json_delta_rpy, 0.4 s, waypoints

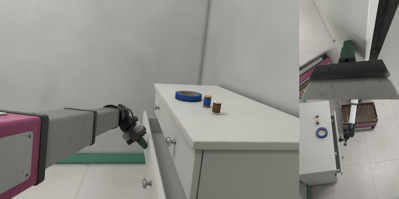R 802 -340 97, 0 -63 -78, 0 -78 63, 0. Camera 31 -275 501, 97 -10 -24, -9 -99 5

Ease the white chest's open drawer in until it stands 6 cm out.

{"arm": {"position": {"x": 0.5, "y": -16.9, "z": 0.1}, "rotation": {"roll": -0.8, "pitch": 0.0, "yaw": 0.2}}}
